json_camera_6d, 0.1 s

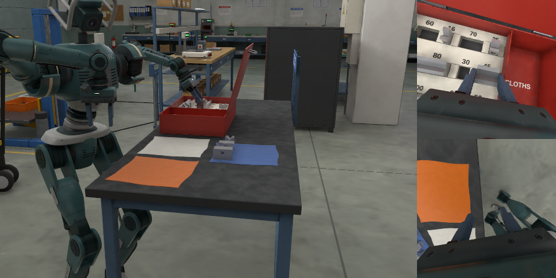R -372 -56 1397, -1 96 28, -100 -1 -1, 59. L -41 -192 2012, 54 83 15, -17 28 -94, 45. Base. Camera 503, 1 -96 -28
{"right": {"position": [-0.372, -0.056, 1.397], "rotation": [0.005, 0.283, -0.959, -1.000, -0.008, -0.007], "gripper": 0.059}, "left": {"position": [-0.041, -0.192, 2.012], "rotation": [0.823, -0.485, -0.296, -0.174, 0.280, -0.944], "gripper": 0.045}, "base": [0.000, 0.000, 0.000]}

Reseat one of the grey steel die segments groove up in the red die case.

{"right": {"position": [-0.372, -0.056, 1.397], "rotation": [0.005, 0.283, -0.959, -1.000, -0.008, -0.007], "gripper": 0.059}, "left": {"position": [-0.043, -0.180, 2.015], "rotation": [0.822, -0.487, -0.296, -0.175, 0.279, -0.944], "gripper": 0.035}, "base": [0.000, 0.000, 0.000]}
